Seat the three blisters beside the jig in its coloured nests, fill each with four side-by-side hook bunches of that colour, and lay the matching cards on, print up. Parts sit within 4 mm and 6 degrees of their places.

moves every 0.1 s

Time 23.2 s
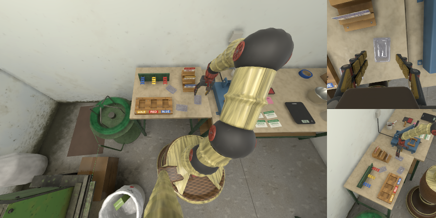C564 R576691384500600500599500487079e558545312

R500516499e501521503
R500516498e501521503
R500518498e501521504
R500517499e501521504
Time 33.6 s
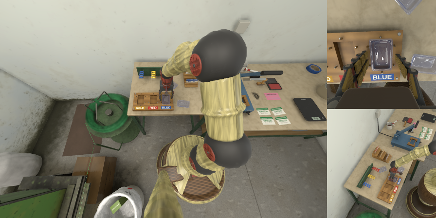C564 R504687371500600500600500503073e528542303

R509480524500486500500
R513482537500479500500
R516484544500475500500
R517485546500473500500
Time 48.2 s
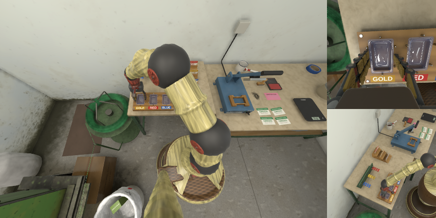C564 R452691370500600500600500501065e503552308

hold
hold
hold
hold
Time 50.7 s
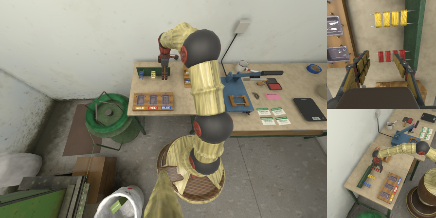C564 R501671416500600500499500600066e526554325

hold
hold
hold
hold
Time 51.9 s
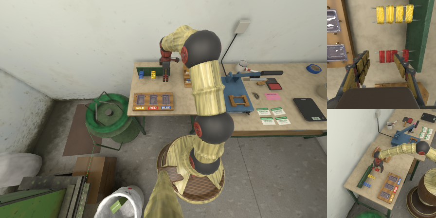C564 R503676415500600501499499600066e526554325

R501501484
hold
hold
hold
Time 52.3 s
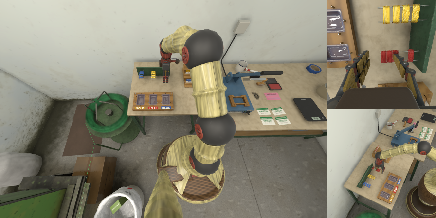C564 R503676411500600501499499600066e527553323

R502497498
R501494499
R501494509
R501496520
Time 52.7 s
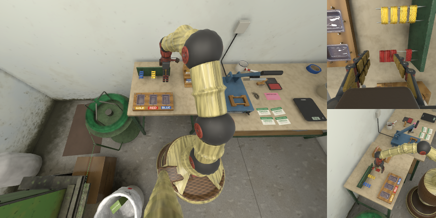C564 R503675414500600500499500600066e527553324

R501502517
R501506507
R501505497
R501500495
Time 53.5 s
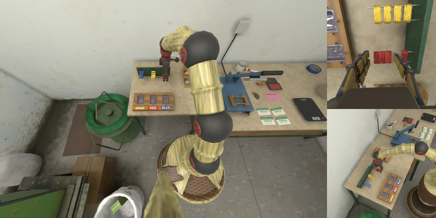C564 R503677416500600500499500600066e526556327

hold
R501498498500500500500
hold
hold
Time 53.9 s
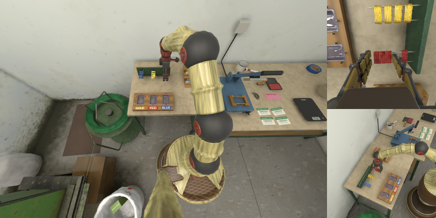C564 R503677416500600500498500600056e526556327

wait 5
R501498499
R501497497
R501496493
R501497487
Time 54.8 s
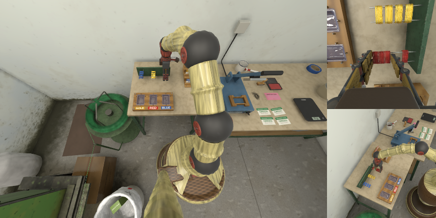C564 R503677415500600500498500600049e526555326

R501498482
R502498477
R502497473
R501498470
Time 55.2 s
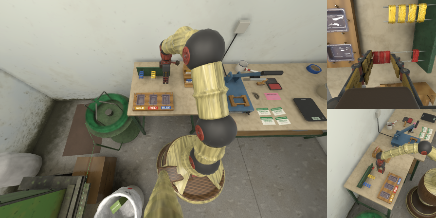C564 R503677407500600500498500600049e527551320

R495500465
R488502461
R479504460
R472505462
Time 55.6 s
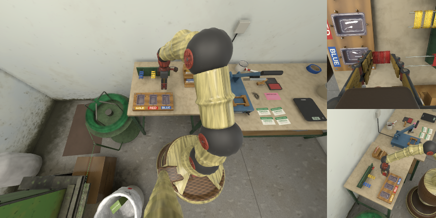C564 R499678394500600500498500600049e526546312

R468507463
R468508464
R470508466
R472508469
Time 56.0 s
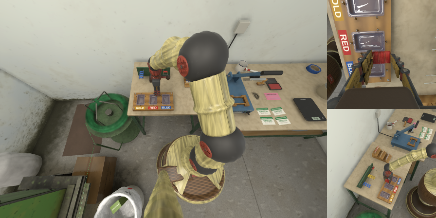C564 R487681380501600501498499600049e521544306

R478508475
R484507482
R493504491
R498501496
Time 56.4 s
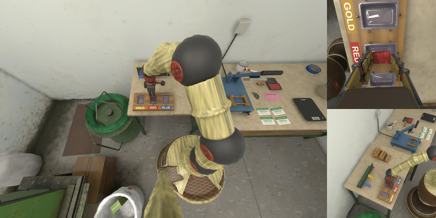C564 R478685371501600500498500600049e518545304

R501499499
hold
hold
hold
R500505499
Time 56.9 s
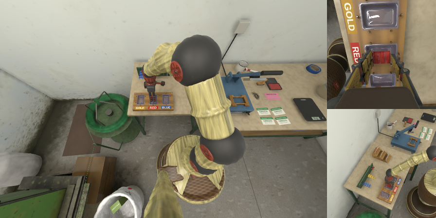C564 R478685371500600500498500600049e517545304

R499511499
R499515499
R499512500
R501509499
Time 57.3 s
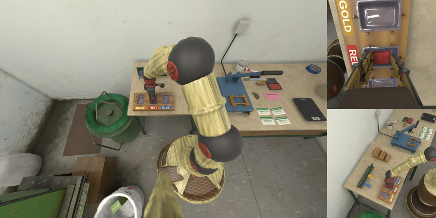C564 R477691370500600500498500600049e516547306

R501505499500500500504
R501502499
hold
hold
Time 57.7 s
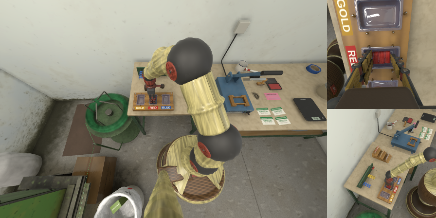C564 R477693370500600500498500600049e515548307

hold
hold
hold
R501498500495500500500
R501497500489500500500
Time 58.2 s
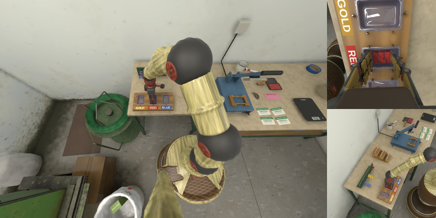C564 R477693371500600498498502600053e515549309

R502497500487500500500
R502497498488500500500
R501497495493500500500
R501498493
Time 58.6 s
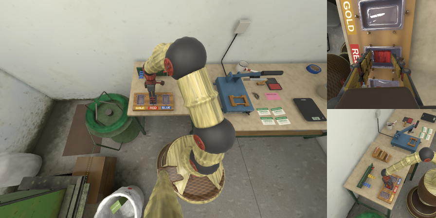C564 R477692370501598482498518598053e514552314

R502498494
hold
R501494500
R501491502
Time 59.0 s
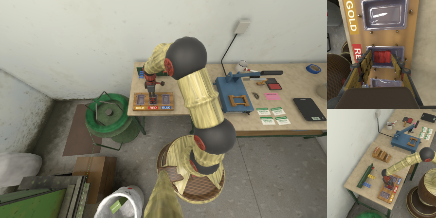C564 R478692369501598482498518598053e514551314

R501491501
R501495500
hold
hold
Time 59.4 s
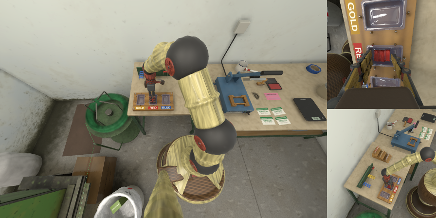C564 R478690369501598482498518598053e514551313

R501491499
R502483501500500500540
R507477512501500500540
R514478525502500500540
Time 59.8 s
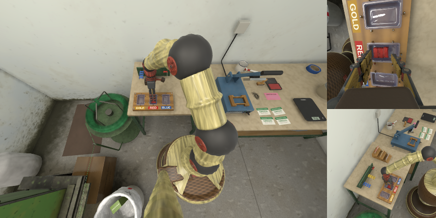C564 R479684373501599483498517599055e516549312

R520479539504500501540
R524482545505500500540
R525482549506500500538
R525483549506500500500
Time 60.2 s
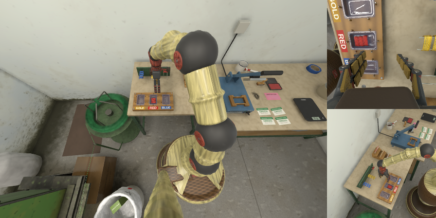C564 R488677391500599489498511599087e520549316

R526486549506500500500
R526489550506500500500
R525493549506500500500
R523496546505500500500
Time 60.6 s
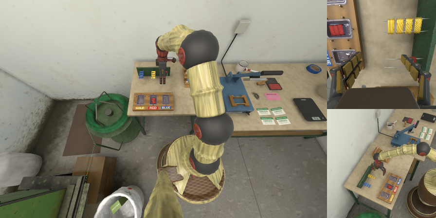C564 R498673411500600496498504600104e524553324

R520498538504500499500
R515499528504500499500
R508498514
R503497504
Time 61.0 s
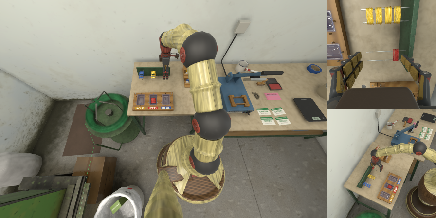C564 R503674421500600499498501600104e526557329

hold
hold
hold
R501506499
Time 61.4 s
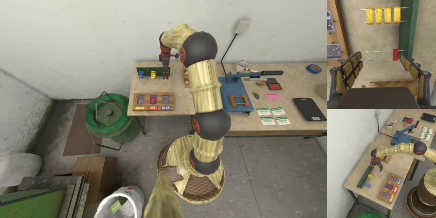C564 R503673421500600500498500600104e526557329

R500512500
R500514500
R500510499500500501460
R501505494500500501460
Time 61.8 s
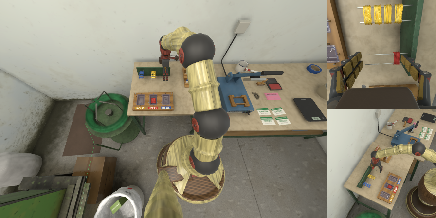C564 R502679421500600500498500600104e526559331

R502501489500500500460
R502498487
R501497487500500500460
R501497488500500500460
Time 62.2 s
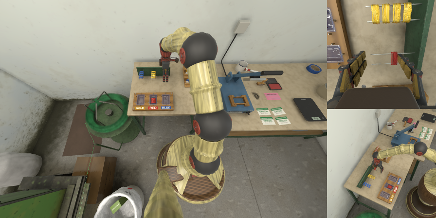C564 R502679417500600500498500600080e526557329

R501496488500500500460
R501494487500500500460
R501494487500500500460
R501494492500500500460
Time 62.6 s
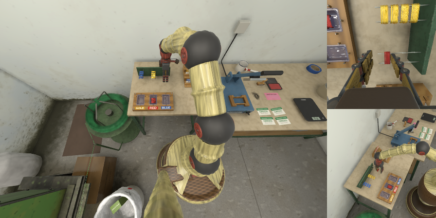C564 R502678412500600500498500600044e526554325

R501495496500500500466
hold
hold
hold
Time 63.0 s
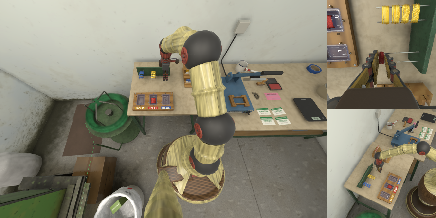C564 R502677412500600500498500600016e526554324

hold
R501497498
R501496497
R501496494
R502497490
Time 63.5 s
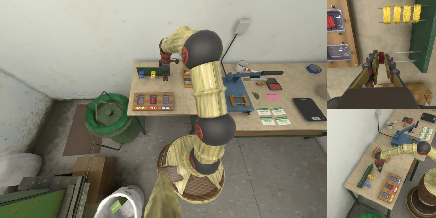C564 R502676410500600500498500600016e526553323

R502498486
R500499482
R492501471
R482504459
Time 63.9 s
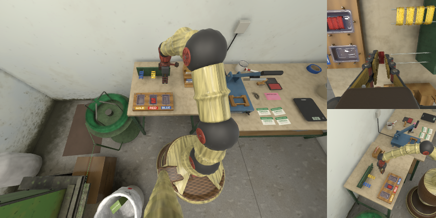C564 R500677401500600500498500600016e526550318

R470507455
R463509457
R460511461499500501500
R462512463
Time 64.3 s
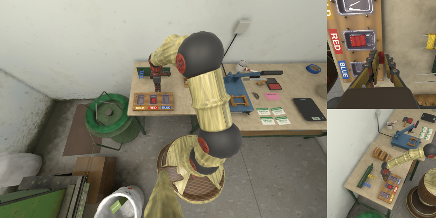C564 R486682385500600500498500600016e521547311

R469511470
R478510478
R489506488
hold
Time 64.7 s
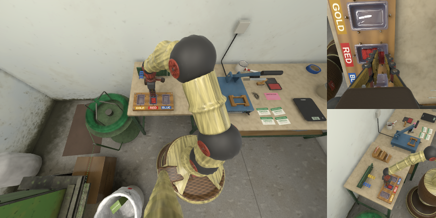C564 R478685378500600500498500600016e517547308

R500498499
hold
hold
hold
R500505499504500500500
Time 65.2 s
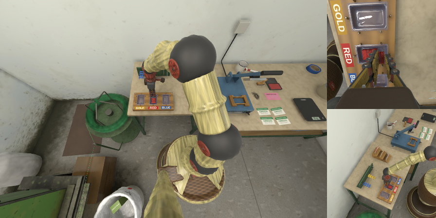C564 R478685378500600500498500600016e517547308

R500510498507500500500
R500512497506500500500
R501509498
R501505497
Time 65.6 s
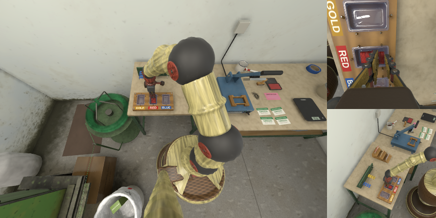C564 R477690377500600507498493600016e516548307

R501501495500500500504
R501498496
R501498498
R501499500
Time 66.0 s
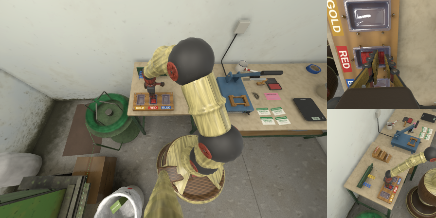C564 R477691376500600507498493600016e515548307

Re497499505
hold
hold
hold
hold
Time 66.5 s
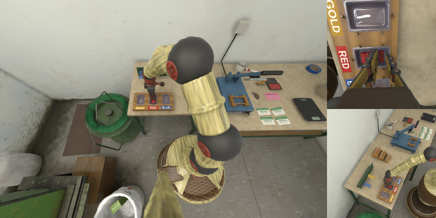C564 R477691376500600507498493600021e515548307

hold
R501490499
R501482501500500501540
R501475511500500501540
R501474523499500500540
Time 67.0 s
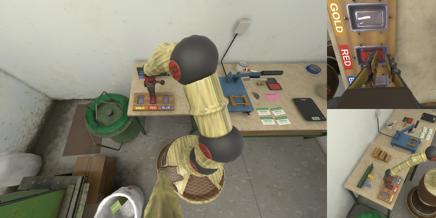C564 R477685378499600507498493600021e517546306

R500473536498500500540
R500473544498500500540
R501475547498500500536
R501479548498500500500
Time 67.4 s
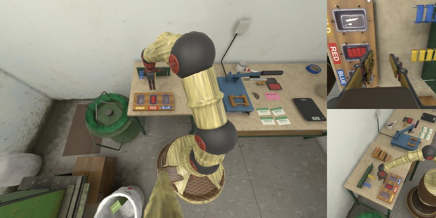C564 R477675394500600503498497600047e517548313

R501485548498500500500
R500491546498500500500
R500495538
R501497528500501500500
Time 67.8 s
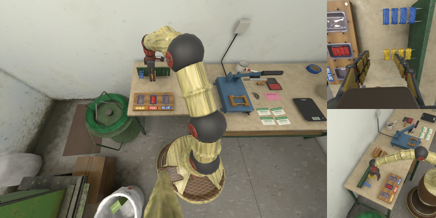C564 R477672412500600499498501600066e515557325

R501497514
hold
R501498499
hold
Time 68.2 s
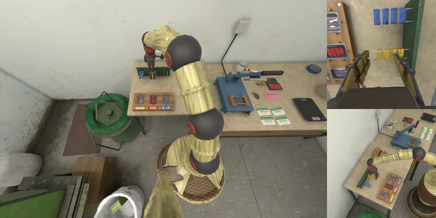C564 R477671416500600500499500600066e515559328

hold
hold
R501505499
R502511499500499500500
